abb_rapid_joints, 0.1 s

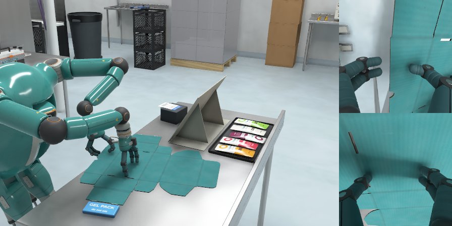R joints 95 39 -74 85 77 -80 -23, 552 -54 20, 14 2 -99, -1 100 2, 95, tips 0 -57 146, 12 54 147, -12 56 147. L joints 108 44 -104 131 56 -73 -60, 381 65 -5, 35 0 -94, 94 0 35, 48, tips 0 33 130, 12 -32 131, -12 -32 131. Torso joints 438. Base. Camera 1009 -1302 797, -21 90 -37, 97 23 1
T_ROB_R: MoveAbsJ [94.7,39.1,-74.3,85.1,76.7,-80.3,-23.4], vmax, fine, tool0;
T_ROB_R: g_MoveTo 94.6;
T_ROB_R: Set_thumb [0.0,-56.7,145.6];
T_ROB_R: Set_index [11.5,54.4,146.5];
T_ROB_R: Set_middle [-11.5,55.6,146.7];
T_ROB_L: MoveAbsJ [108.2,43.6,-103.7,130.7,55.6,-73.2,-60.2], vmax, fine, tool0;
T_ROB_L: g_MoveTo 48.1;
T_ROB_L: Set_thumb [0.0,33.2,129.7];
T_ROB_L: Set_index [11.5,-32.0,131.0];
T_ROB_L: Set_middle [-11.5,-32.0,131.0];
Set_torso [438.5];
Set_base [0.0,0.0,0.0];

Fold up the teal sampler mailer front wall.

T_ROB_R: MoveAbsJ [94.6,38.5,-75.1,84.6,76.0,-80.4,-23.1], vmax, fine, tool0;
T_ROB_R: g_MoveTo 96.2;
T_ROB_R: Set_thumb [0.0,-56.3,145.5];
T_ROB_R: Set_index [11.5,59.4,147.5];
T_ROB_R: Set_middle [-11.5,56.0,146.4];
T_ROB_L: MoveAbsJ [108.9,44.6,-103.3,128.0,57.4,-71.4,-63.7], vmax, fine, tool0;
T_ROB_L: g_MoveTo 48.0;
T_ROB_L: Set_thumb [0.0,33.1,129.8];
T_ROB_L: Set_index [11.5,-32.7,130.5];
T_ROB_L: Set_middle [-11.5,-32.7,130.5];
Set_base [0.0,0.1,0.0];
